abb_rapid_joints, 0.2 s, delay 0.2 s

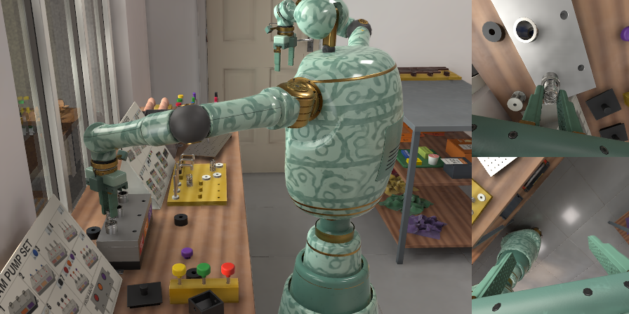R joints 147 73 -123 102 153 -129 74, 404 -429 365, 0 0 -100, 0 -100 0, 110. L joints 109 72 -122 80 -107 86 -113, 453 537 140, 0 0 -100, -100 6 0, 21. Torso joints 359. Base. Camera -491 1448 807, 48 -80 -37, -86 -51 0
T_ROB_R: MoveAbsJ [146.6,72.8,-122.8,102.5,153.2,-129.1,73.7], vmax, fine, tool0;
T_ROB_R: g_MoveTo 110.0;
T_ROB_L: MoveAbsJ [109.1,72.4,-121.7,79.7,-107.5,85.6,-113.4], vmax, fine, tool0;
T_ROB_L: g_MoveTo 21.0;
Set_torso [358.6];
Set_base [0.0,0.0,0.0];

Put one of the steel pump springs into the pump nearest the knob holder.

T_ROB_L: MoveAbsJ [105.4,71.4,-121.2,78.4,-105.7,81.7,-112.2], vmax, fine, tool0;
T_ROB_L: g_MoveTo 0.0;
Set_base [-0.1,0.0,0.0];
